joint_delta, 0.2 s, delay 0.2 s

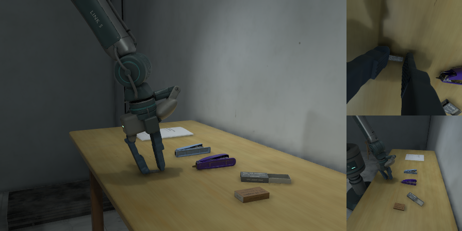R joints -22 45 103 13 20 59, 584 243 17, 17 15 -97, 74 64 23, 26. Torso joints 122. Camera 897 -494 285, -34 92 -17, 94 35 0

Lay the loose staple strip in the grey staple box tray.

R500511496502493498500
